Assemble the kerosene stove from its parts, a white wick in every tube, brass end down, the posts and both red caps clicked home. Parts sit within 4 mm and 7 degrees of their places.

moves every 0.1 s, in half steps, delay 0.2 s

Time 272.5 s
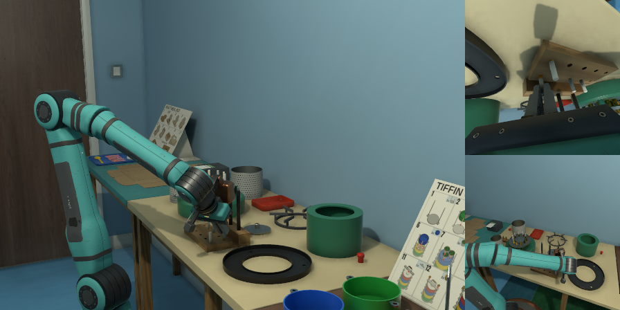C511 R491639656533577555414500552006

R459408576
R451426600
R445442613
R447452621
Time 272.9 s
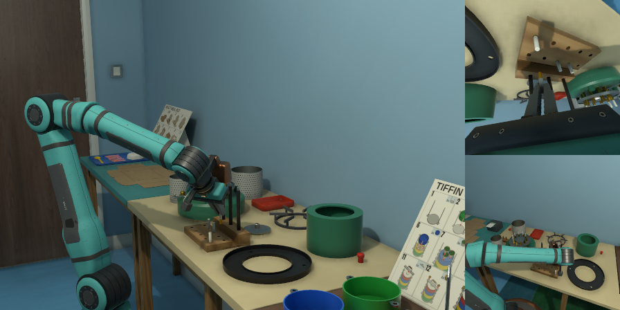C511 R488625663533577554415500552006

R454458624
R466462621
R477464617
R491466613
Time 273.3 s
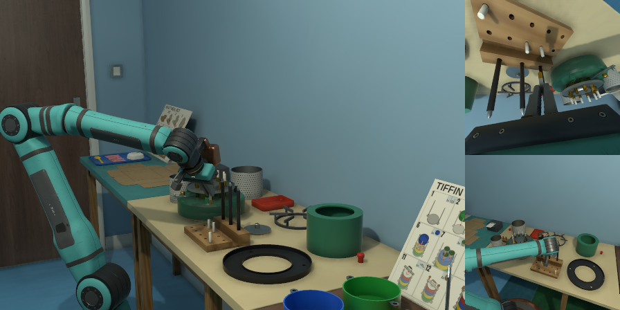C511 R480616683533577554415500552006

R504466610
R513468609
R523466612
R532468614
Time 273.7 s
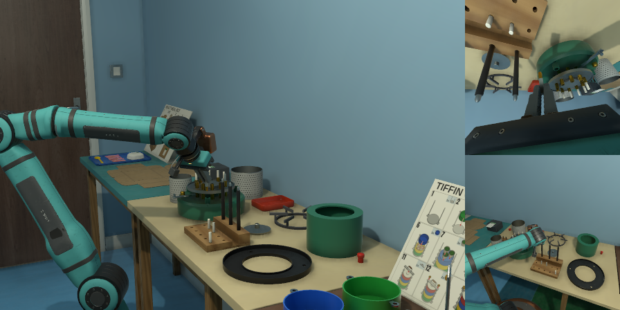C511 R477610702533577554415500552006

R541476618
R544486618
R539508603
R531530577
